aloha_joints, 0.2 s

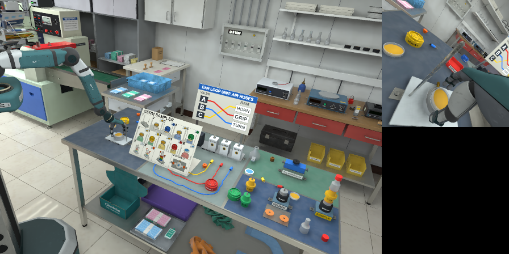R joints -9 80 84 -21 0, 640 110 902, 1 0 -100, 99 17 1, 69, tips 15 5 125, 24 89 126, 6 89 126. Torso joints 935. Base. Camera 275 -1405 1786, 46 75 -47, 87 -48 9
[-0.162, 1.398, 1.462, -0.371, -0.005, 0.72, 0.015, 0.005, 0.125, 0.024, 0.089, 0.126, 0.006, 0.089, 0.126, 0.935, 0.000, 0.000, 0.000]

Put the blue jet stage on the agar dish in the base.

[-0.161, 1.286, 1.642, -0.439, -0.006, 1.00, 0.015, -0.010, 0.124, 0.024, 0.101, 0.126, 0.006, 0.104, 0.126, 0.935, 0.000, 0.000, 0.000]
